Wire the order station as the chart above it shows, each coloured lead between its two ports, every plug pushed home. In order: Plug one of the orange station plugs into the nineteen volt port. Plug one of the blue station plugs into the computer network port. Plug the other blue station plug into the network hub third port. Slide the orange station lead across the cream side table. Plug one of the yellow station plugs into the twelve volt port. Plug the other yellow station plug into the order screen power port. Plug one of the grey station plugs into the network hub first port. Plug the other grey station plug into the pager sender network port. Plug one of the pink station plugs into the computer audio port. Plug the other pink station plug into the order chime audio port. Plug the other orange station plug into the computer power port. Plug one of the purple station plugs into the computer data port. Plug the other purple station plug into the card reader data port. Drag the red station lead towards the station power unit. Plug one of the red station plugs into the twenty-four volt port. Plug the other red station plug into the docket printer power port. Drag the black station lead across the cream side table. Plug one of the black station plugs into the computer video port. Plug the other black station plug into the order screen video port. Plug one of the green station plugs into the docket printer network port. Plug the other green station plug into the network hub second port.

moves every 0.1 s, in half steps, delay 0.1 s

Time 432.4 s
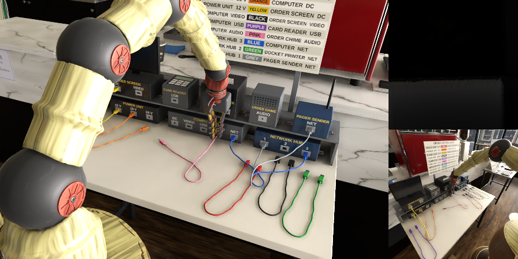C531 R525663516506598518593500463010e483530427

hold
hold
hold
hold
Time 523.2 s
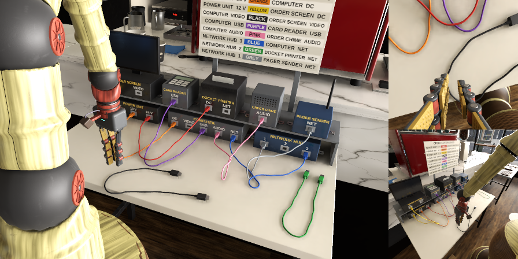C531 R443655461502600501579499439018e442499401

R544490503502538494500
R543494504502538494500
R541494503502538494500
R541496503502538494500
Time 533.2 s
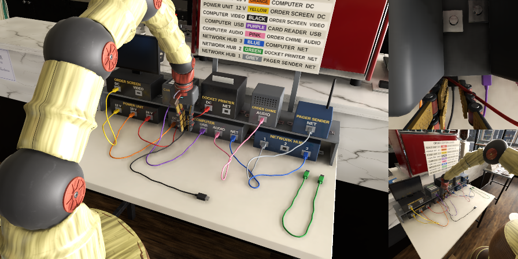C531 R496662527506598517593501463019e468530434

R500496497
R500496497501500498510
hold
hold
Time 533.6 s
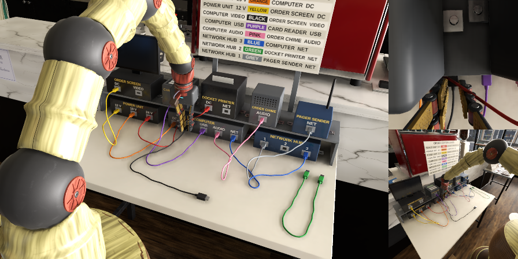C531 R496662527507598517593500463019e468530434

hold
hold
hold
R499494494
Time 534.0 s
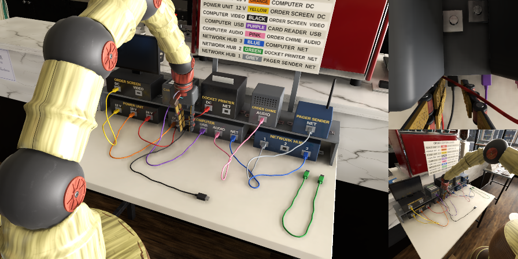C531 R496662527507598518593500463029e468530433

R494488482
R487476466
R478458445
R474438431
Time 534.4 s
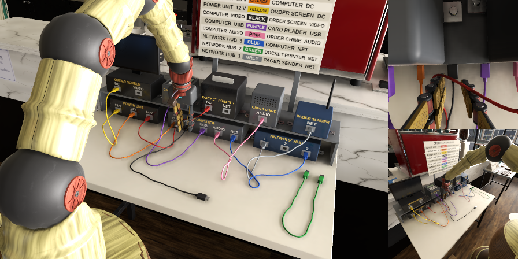C531 R494660523507598518593500463029e467527431

R472422427
R473414429499502502500
R478412430499508502500
R484420425497516500500
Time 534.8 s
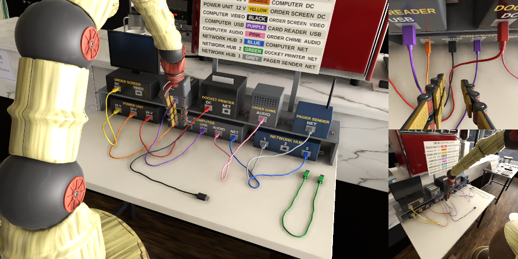C531 R488645509507598519593501462029e463511418

R494438420497526500500
R505460419497532500507
R515482422499538502500
R520496428499538502500
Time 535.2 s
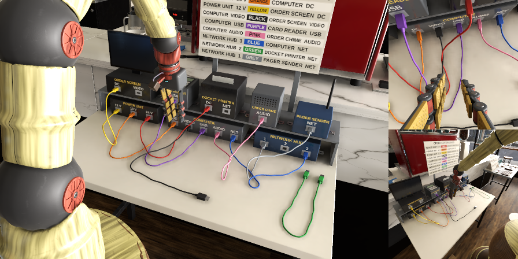C531 R488634493510598517584501446029e459499404

R522502433497538500500
R519504436497538500500
R518502440498540499500
R518504440500540500500
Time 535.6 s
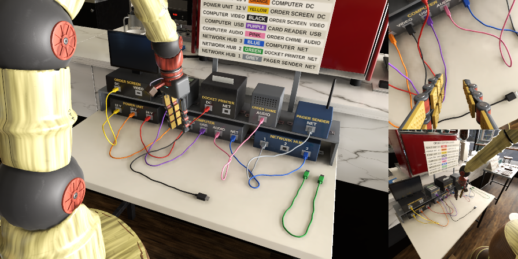C531 R492635480514598513566501425036e459496397

R519504443500538500500
R519504443497538500500
R517502444497538500500
R519504443498538499500
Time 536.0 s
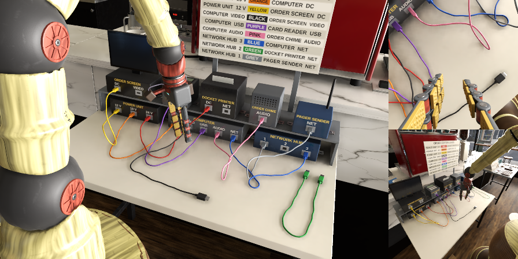C531 R496636469516598508543500410036e459494392

R519504443500538500500
R517504442500538500500
R519502443500538500500
R518506440498538499500
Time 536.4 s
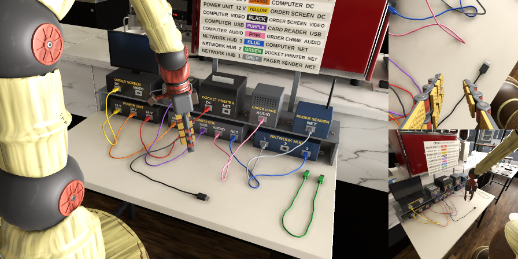C531 R499637458518598504518501402036e460493388

R518506440498538499500
R518512440498538499500
R517526442500538500500
R516542449500538500500
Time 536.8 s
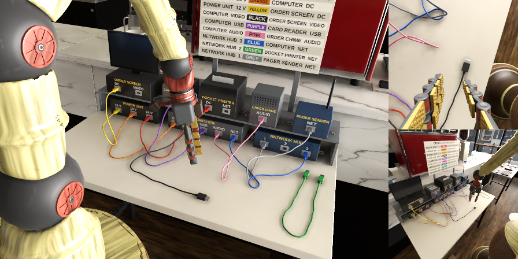C531 R503640446519598498491500400036e460493384

R511558462500534500500
R506566477498530499500
R502556488498524499500
R499538494500516500500
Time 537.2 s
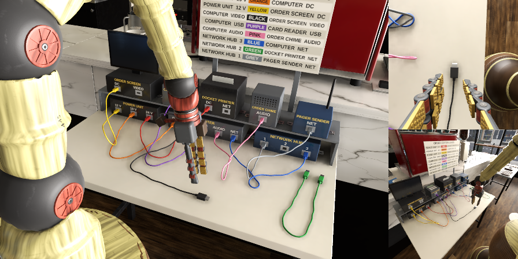C531 R505653439517598493467499405036e465498389

R500518497
hold
hold
hold
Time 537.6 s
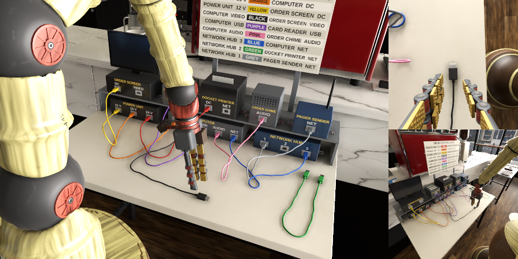C531 R505657439517598492463499407036e467501392

R503510497500500500490
R505526497500502500500
R505542494
R504544495501502498500
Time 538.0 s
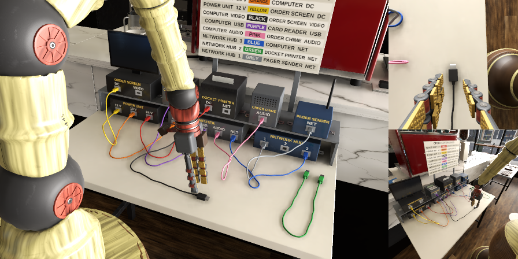C531 R506659439517598492463499407036e468503394

R503534497
R500520497
R500508497
hold
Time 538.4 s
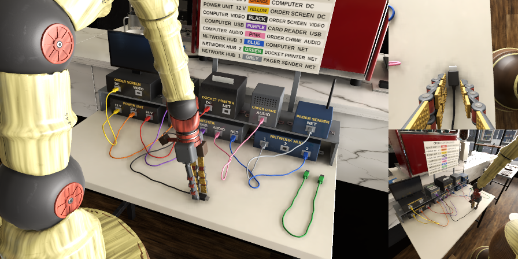C531 R506667439517598492462499408026e470507398

hold
R500498497500500500474
hold
hold
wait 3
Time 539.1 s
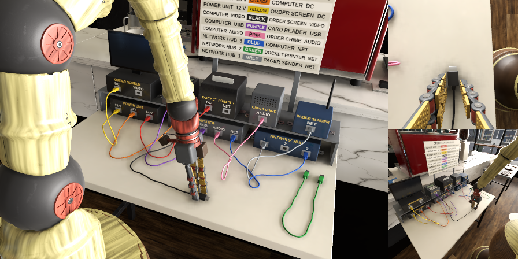C531 R506667439518598492462500408025e470508398

hold
hold
hold
hold
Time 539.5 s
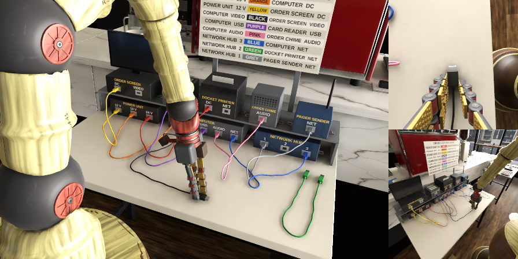C531 R506667439518598492462500408019e470508398

R500478500
R497456503
R491428511502492501500
R479414519500484500500
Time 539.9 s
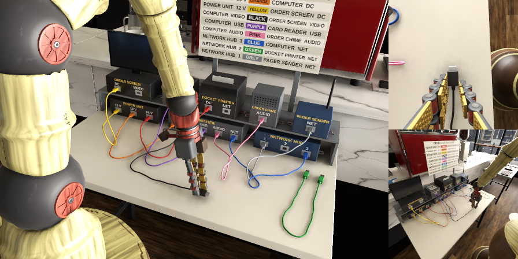C531 R506662439518598493462500408019e469505396

R458414532500478500500
R436426543499474502500
R418446552499470502500
R409462554499468502500
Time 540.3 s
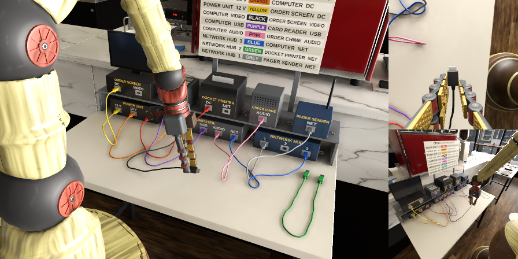C531 R496646447519598496478500402019e461497389

R406470554500464503500
R407472553500462503500
R410472553500462503500
R411474551502462501500
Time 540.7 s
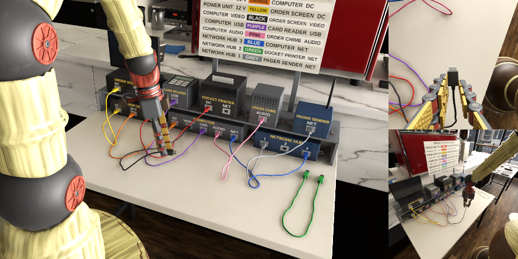C531 R477641458519598500503499400019e452494389

R414474551502460501500
R414476548500460503500
R415474549500462503500
R420476550500462503500
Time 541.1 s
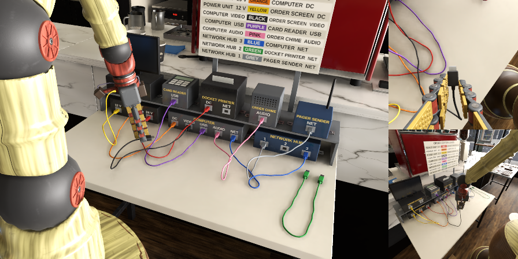C531 R460636468518598505530499405019e445493390

R424478557500462503500
R432480566502460501500
R445484579502460501500
R459488588502462501500
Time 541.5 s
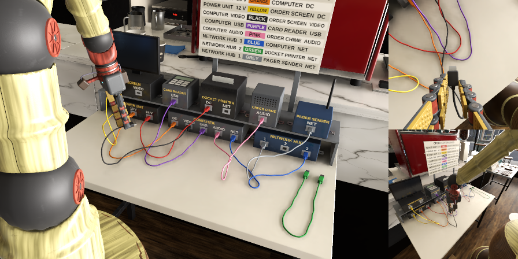C531 R445632481516598510554499416019e440494394

R474490598502462501500
R486494602502462501500
R492496607502462501500
R493496609502462501500
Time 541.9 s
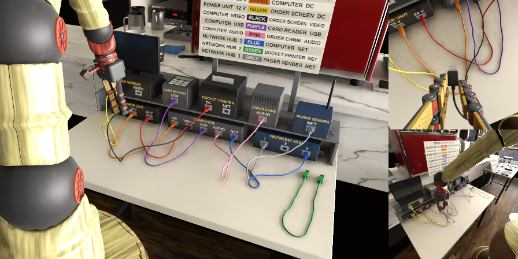C531 R440631502512598513575499434019e438500406

R494496611503464500500
R495498610503468500500
R499506605503472500500
R502514598504476501500
